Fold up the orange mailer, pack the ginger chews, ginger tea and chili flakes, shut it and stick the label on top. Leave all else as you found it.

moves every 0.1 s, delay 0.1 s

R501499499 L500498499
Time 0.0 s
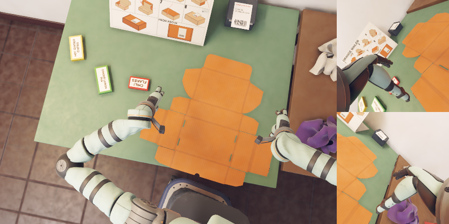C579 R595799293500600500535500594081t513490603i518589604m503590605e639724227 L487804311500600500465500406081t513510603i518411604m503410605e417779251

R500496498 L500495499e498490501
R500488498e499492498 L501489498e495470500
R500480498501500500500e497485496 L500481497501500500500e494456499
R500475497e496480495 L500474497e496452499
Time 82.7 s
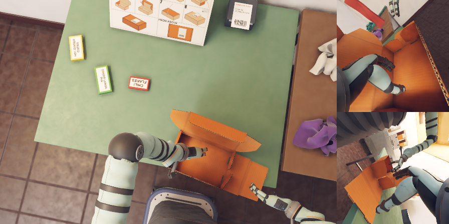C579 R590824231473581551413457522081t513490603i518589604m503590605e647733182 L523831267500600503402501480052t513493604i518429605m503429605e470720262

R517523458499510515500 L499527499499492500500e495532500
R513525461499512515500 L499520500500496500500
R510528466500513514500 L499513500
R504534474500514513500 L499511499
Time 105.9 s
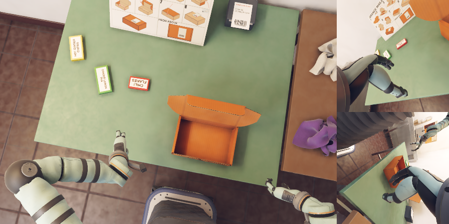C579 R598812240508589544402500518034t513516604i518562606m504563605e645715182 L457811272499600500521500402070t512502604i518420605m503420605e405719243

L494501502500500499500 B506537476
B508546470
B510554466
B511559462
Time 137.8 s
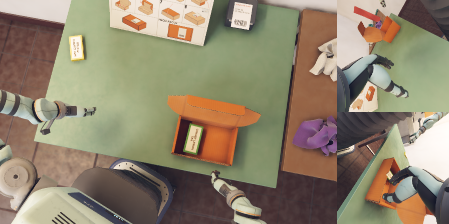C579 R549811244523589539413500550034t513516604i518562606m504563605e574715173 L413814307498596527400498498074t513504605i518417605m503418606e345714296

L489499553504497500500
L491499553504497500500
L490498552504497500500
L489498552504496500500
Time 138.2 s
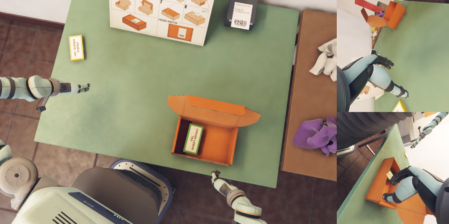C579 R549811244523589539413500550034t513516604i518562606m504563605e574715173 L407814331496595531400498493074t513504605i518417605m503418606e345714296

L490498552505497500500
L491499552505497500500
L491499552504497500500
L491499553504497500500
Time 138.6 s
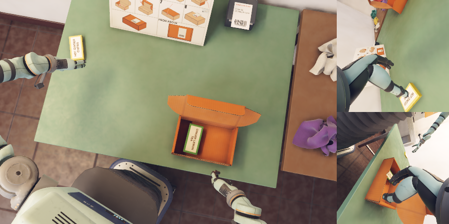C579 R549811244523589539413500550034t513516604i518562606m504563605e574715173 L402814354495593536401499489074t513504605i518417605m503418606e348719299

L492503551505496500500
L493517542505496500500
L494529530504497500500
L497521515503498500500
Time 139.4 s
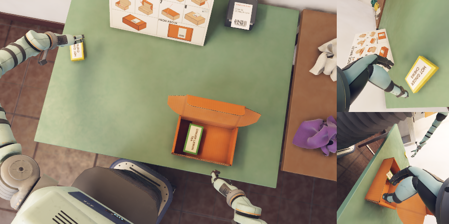C579 R549811244523589539413500550034t513516604i518562606m504563605e574715173 L397823380492590543402500483074t513504605i518417605m503418606e358737306

hold
hold
L501499499
hold
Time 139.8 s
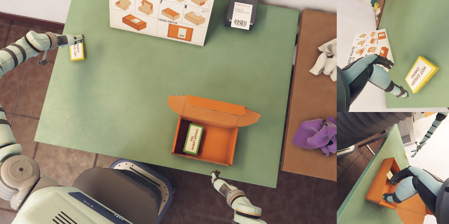C579 R549811244523589539413500550034t513516604i518562606m504563605e574715173 L397823380492590543402500483074t513504605i518417605m503418606e358737306

hold
hold
L499512498
L498527498500501500500
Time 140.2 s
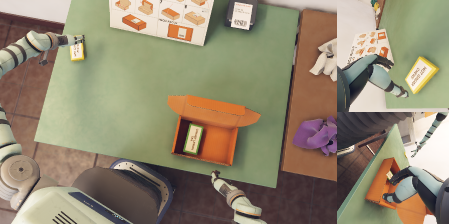C579 R549811244523589539413500550034t513516604i518562606m504563605e574715173 L397823380492590543402500483074t513504605i518417605m503418606e358737306

L497532499
L498531499501501500500
L499528499
L500523499
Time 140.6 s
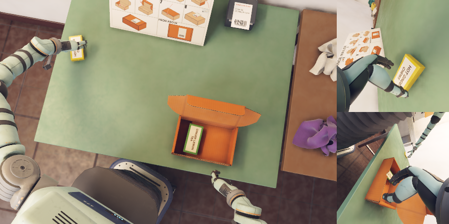C579 R549811244523589539413500550034t513516604i518562606m504563605e574715173 L397838380493590543401500484074t513504605i518417605m503418606e362749306

L500512498
hold
L500499499500500500500
Lt500498500i500502500m500502500
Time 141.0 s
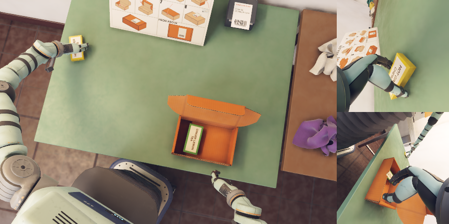C579 R549811244523589539413500550034t513516604i518562606m504563605e574715173 L397843380493590544401500484074t513504605i518417605m503418606e365755305

Lt500496500i500505500m500504500
Lt500496500m500504500
Lt500496500i500504500m500505500
Lt500496500i500504500m500505500
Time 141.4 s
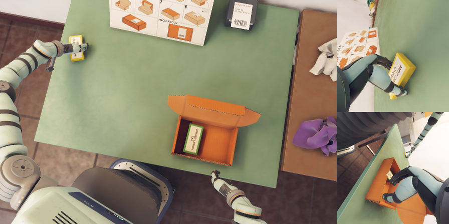C579 R549811244523589539413500550034t513516604i518562606m504563605e574715173 L397843380493590543401500484066t513500605i518422605m503421605e365756305

Li500504500m500505500
Lt500497500i500504500m500505500
Lt500497500i500504500m500505500
Lt500497500i500504500m500505500
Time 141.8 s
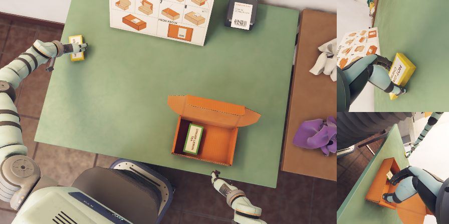C579 R549811244523589539413500550034t513516604i518562606m504563605e574715173 L397843380493590543401500484057t513497605i518427605m503428606e365756305

Lt500497500i500504500m500505500
Lt500501500i500504500m501500500
Lt500497500i500502500m500501499
Lt500486500i500507500m500504499
Lt501476497i500513498m500508498
Lt501474497i499515498m500509499
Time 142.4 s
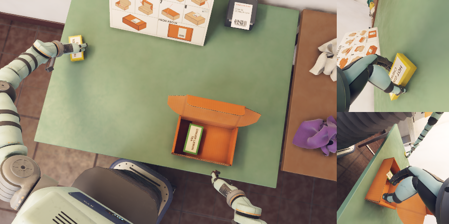C579 R549811244523589539413500550034t513516604i518562606m504563605e574715173 L397843380493590543401500484053t513495605i518430606m503430605e365756305

Lt501475496i499517497m500510498
Lt501475496m500511498
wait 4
L499498499
hold
hold
hold
L502477493500504500500
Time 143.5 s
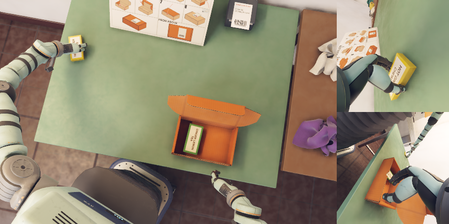C579 R549811244523589539413500550034t513516604i518562606m504563605e574715173 L396843380493590543401500484050t513494605i517431605m503431605e365756305

L505458484500508500500
L510460470500511500500
L514471459500513500500
L517478454500514499500
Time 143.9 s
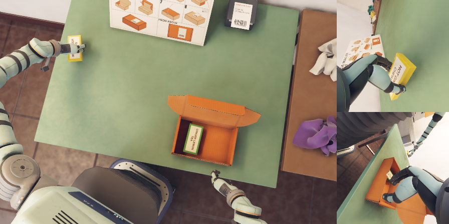C579 R549811244523589539413500550034t513516604i518562606m504563605e574715173 L399831373497590544400500494050t513494605i517431605m503431605e356742304

L518482452499514499500
L518483451499514500500
L518484452499515500500t500474496i500516498
L519484452499515499500
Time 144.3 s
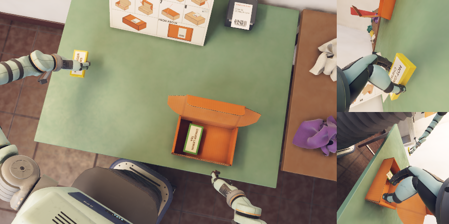C579 R549811244523589539413500550034t513516604i518562606m504563605e574715173 L407823353506589544401499514050t513494605i517431605m503431605e348732300

L519483451499514499500
L518483451499514500500
L518483452499515500500
L518483452499515500500
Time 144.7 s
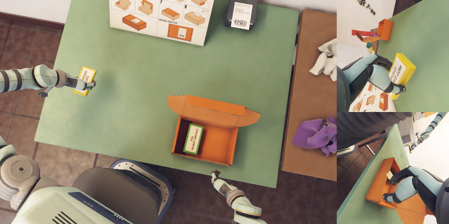C579 R549811244523589539413500550034t513516604i518562606m504563605e574715173 L416817333515590542406499535050t513494605i518431605m503431605e346724298

L517485455499514500500
L511490471
L504495489499503499500
hold
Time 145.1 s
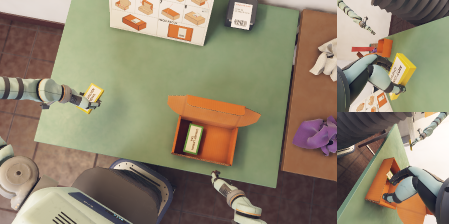C579 R549811244523589539413500550034t513516604i518562606m504563605e574715173 L423811316522590538414499550050t513494605i518431605m503431605e347718298

hold
hold
B500494504
B499484510
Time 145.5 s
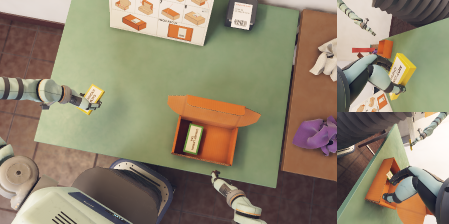C579 R549811244523589539413500550034t513516604i518562606m504563605e574715173 L423811315523590537414500551050t513494605i518431605m503431605e347718298

B499472517
B499462524
L505496496501500501500 B499453530
B499445535
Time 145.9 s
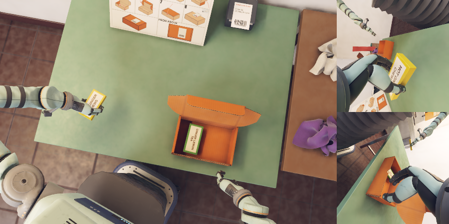C579 R556811244521589540411501546034t513516604i518562606m504563605e585715173 L426812309521590538412501547050t513494605i518431605m503431605e352718287

B499440539
B499437541
B499435541
B499436541
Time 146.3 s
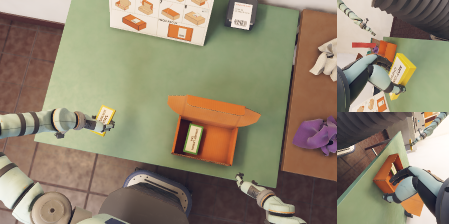C579 R574811243516589542406500535034t513516604i518562606m504563605e610715177 L438811293516590541407500537050t513494605i518431605m503431605e365718263

B499440539
B498444536
B498451531
B499460525
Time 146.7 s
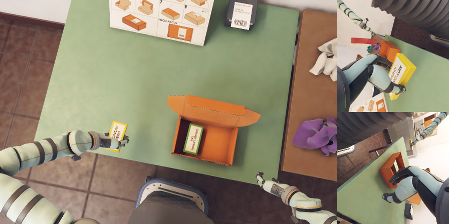C579 R592812245511589544403500524034t513516604i518562606m504563605e635715184 L451811278511590543403500525050t513494605i518431605m503431605e382718240

B499470519
B499481512
B500492505
hold
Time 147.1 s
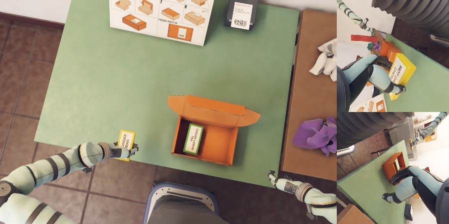C579 R602812247508589544402500518034t513516604i518562606m504563605e648715189 L459811272508590543402500519050t513494605i518431605m503431605e392718229

hold
hold
hold
hold
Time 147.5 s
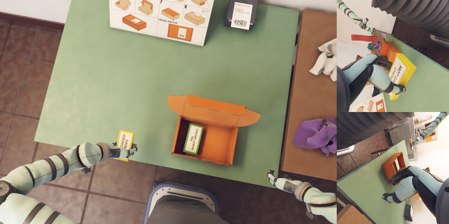C579 R600811247508589544402501517034t513516604i518562606m504563605e649715189 L457811272509590543402500519050t513494605i518431605m503431605e392718229

L523499500
L543501501
L549502502
L550502502
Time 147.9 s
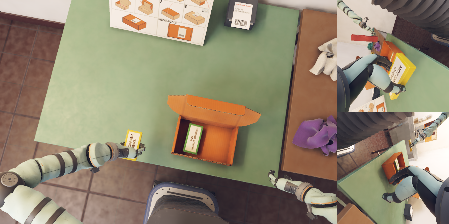C579 R601811247508589544402500518034t513516604i518562606m504563605e649715189 L467812272509590543402500519050t513494605i518431605m503431605e398718238

L550501501
L550501500
L550501500
L550501500
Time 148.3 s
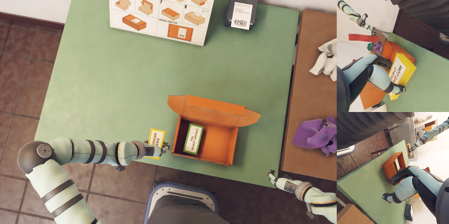C579 R601811247508589544402500518034t513516604i518562606m504563605e649715189 L489814274508590543402500519050t513494605i518431605m503431605e416717257

L550501501
L549501501e552503518
L549501501
L550501501
